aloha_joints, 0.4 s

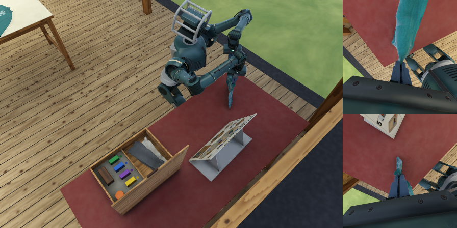R joints 122 35 -90 93 118 -106 -55, 426 -143 290, 0 1 -100, -89 -46 -1, 2. L joints 125 20 -85 102 -54 99 24, 327 27 287, 0 1 -100, -88 -47 -1, 2. Torso joints 288. Base. Camera 663 -1248 1485, -31 47 -82, 86 51 -3
[2.190, 0.356, -1.481, 1.782, -0.935, 1.732, 0.427, 0.02, 2.135, 0.605, -1.577, 1.615, 2.065, -1.842, -0.967, 0.02, 0.288, 0.000, 0.000, 0.000]

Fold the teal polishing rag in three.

[2.266, 0.331, -1.480, 1.742, -0.861, 1.747, 0.605, 0.00, 2.199, 0.520, -1.628, 1.470, 2.106, -1.865, -1.208, 0.00, 0.289, 0.000, 0.000, 0.000]
